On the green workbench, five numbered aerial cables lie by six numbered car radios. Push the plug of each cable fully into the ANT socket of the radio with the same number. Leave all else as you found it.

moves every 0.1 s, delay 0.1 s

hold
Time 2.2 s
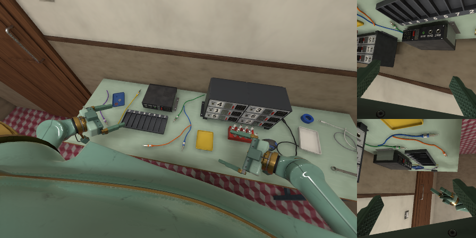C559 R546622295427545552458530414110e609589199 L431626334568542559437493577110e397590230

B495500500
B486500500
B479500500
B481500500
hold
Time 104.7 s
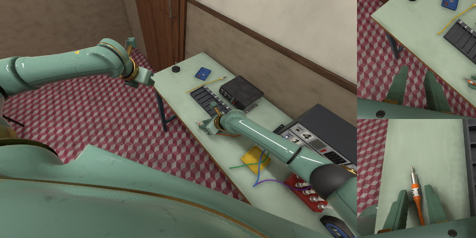C559 R532653336458582539567500574026e594585258 L470596356524582551590500457027e388552305

hold
hold
R499501499500500500485
hold
hold
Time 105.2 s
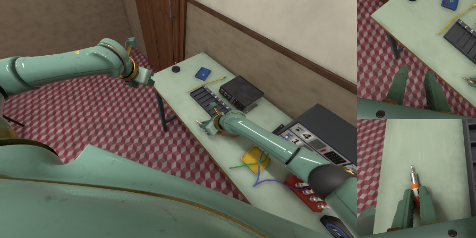C559 R532654336458582539568500573010e594586258 L470596356524582551590500457027e388552305

R499497500
R499491499
R500476500
R501463500
R501449500
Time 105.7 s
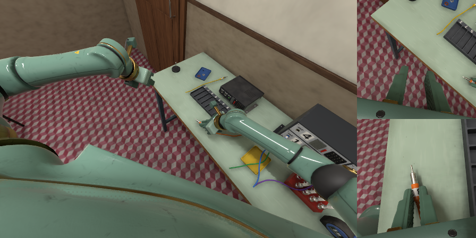C559 R532649336458582539568500573010e596584258 L470596356524582551590500457027e388552305

R500440500
R503438499500501500500e520471509
R509442496499503500500
R524453491499510500500
R540466485500517500500
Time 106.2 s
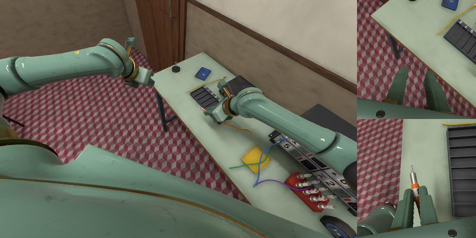C559 R534620335459582541570500571010e606572261 L470596356524582551590500457027e388552305

R553476481500523500500
R560481478499526500500
R562484477499528500500
R563484477500528500500
R564484477500528500500
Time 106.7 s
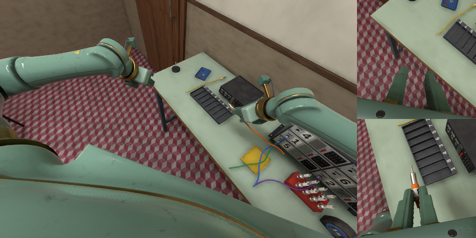C559 R561607325479582553593500537010e623564244 L470596356524582551590500457027e388552305

R564485476499528500500
R562485476499528500500
R558485477500526499500
R545489482500520499500
R530492488500513500500
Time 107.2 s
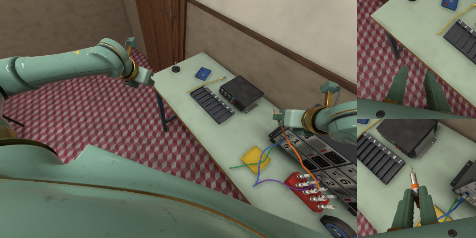C559 R593598313506582557599500489010e633553223 L470596356524582551590500457027e388552305

R515496494499507500500
hold
R501500500
hold
hold
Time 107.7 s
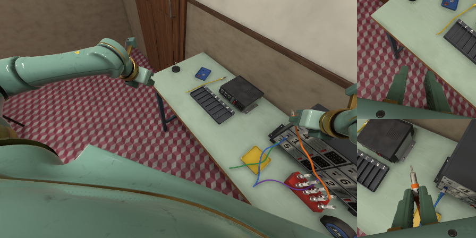C559 R601596310513582556597500476010e634550219 L470596356524582551590500457027e388552305

B500501498
B502503490
B504506479
B506509468
B508511458
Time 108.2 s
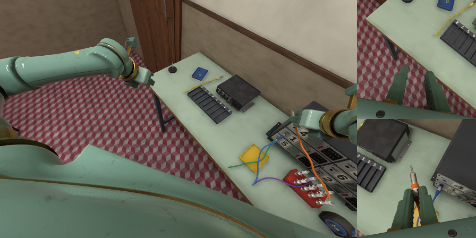C559 R601597310513582556597500476010e634550220 L470596356524582552590500457027e387552303

B510514448
B511517440
B512518433
B514520427
B515521423
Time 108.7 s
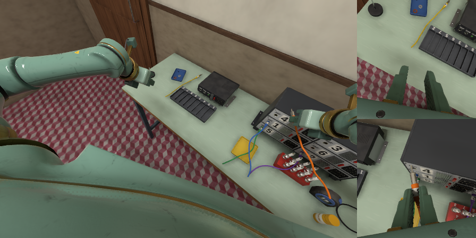C559 R601596310514582556597500476010e635550222 L470596356524582551590500457027e387552301

B516522420
B516522420
B516522420
B515521422
B514520426
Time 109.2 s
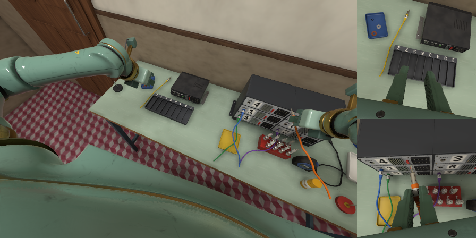C559 R601596310513582556597500476010e635550222 L470596356524582551590500457027e387552301

B513518432
B512517439
B510515447
B508512456
R500499499 B506509467
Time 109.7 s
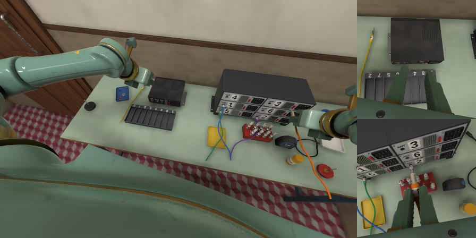C559 R601596309513582556597500476010e634550220 L470596356524582551590500457027e387552303

B504506478
B502503489
hold
hold
R497504504500499500500
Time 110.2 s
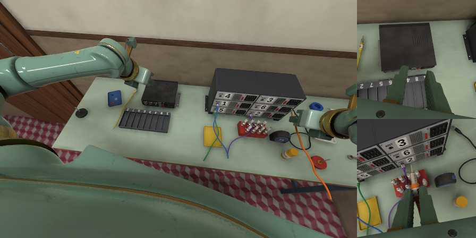C559 R601596309513582556597500476010e634550219 L470596356524582551590500457027e388552305

R494511511500498500500
R489520521500496500500
R485527528500495500500
R485530532500494500500
R487528533501495500500
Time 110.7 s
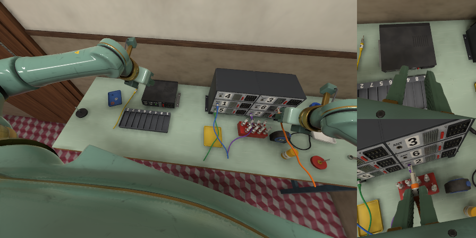C559 R596606319510582556598500482010e631557227 L470596356524582551590500457027e388552305

R493522529501497500500
R497516523
R500509516500499500500
R501505510
hold
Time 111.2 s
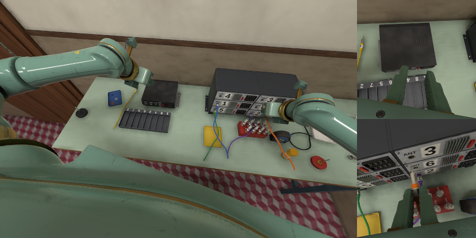C559 R594615332507582556599500487010e625565238 L470596356524582551590500457027e388552305

hold
hold
R500500500
hold
R501500502
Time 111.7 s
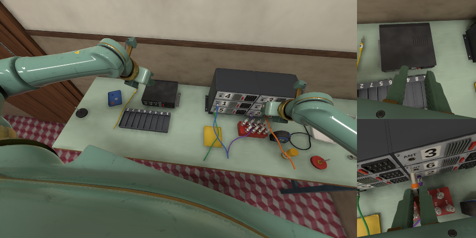C559 R594616333507582557599500487010e624565239 L470596356524582551590500457027e388552305

R502500503500500499500
R502500504
R501500505
R501500505
R501500505
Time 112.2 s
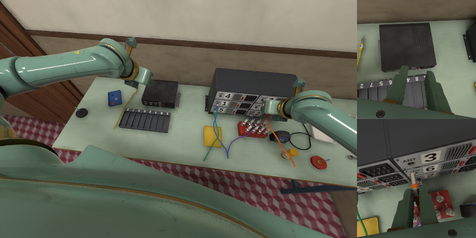C559 R594616335508582556599499487010e624565240 L470596356524582551590500457027e388552305

R501500505
R501500505
R501499505
R500499505
R501499505
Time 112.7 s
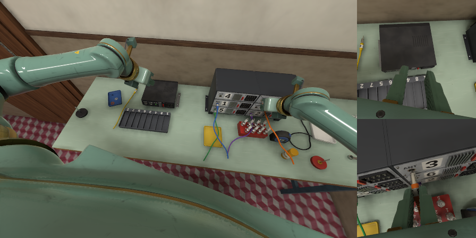C559 R595616338508582557599499487010e623566242 L470596356524582551590500457027e388552305

R501500505
R501500506
R501500507
R501500507
R501500507
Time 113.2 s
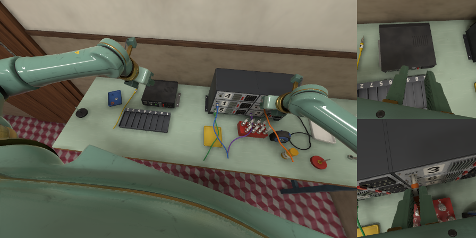C559 R595616340508582556599499487010e622566244 L470596356524582552590500457027e388552305

R502500508
R502500510
R502500511
R502500511502501499500
R502500510
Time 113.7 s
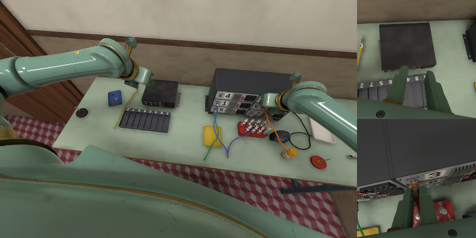C559 R596616343508583556599499487010e621566247 L470596356524582552590500457027e388552306

R502500510
R502500511
R502500512
hold
hold
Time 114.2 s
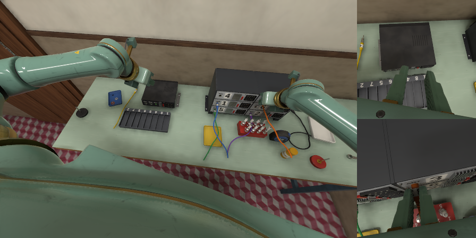C558 R596616345508583555599499487010e620566249 L470595356524582552590501457027e388552306

R502500505
R501500499
R500500498502500500500
hold
R500500499
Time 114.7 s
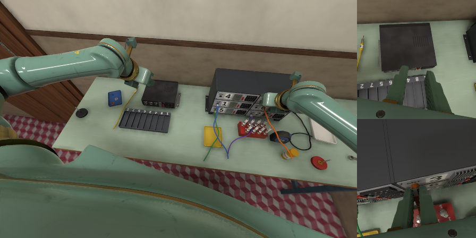C559 R596616343508582556599499486010e620566246 L470596356524582551590500457027e388552305

hold
R500500499500500500516
hold
hold
R500499499
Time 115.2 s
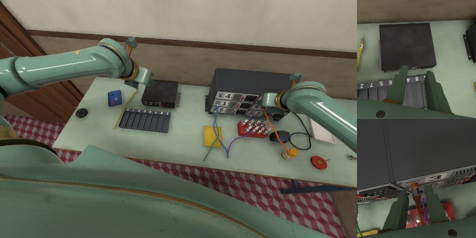C559 R596616343508582556599499487026e620566246 L470596356524582551590500457027e388552305

R500498499
R499495497
R499489493
R498480485
R498473479e513484487
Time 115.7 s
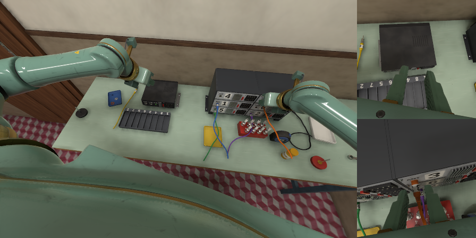C559 R595613341508582556599499486026e621565245 L470596356524582551590500457027e388552305

R497472477
R497477479
R498487488
hold
hold
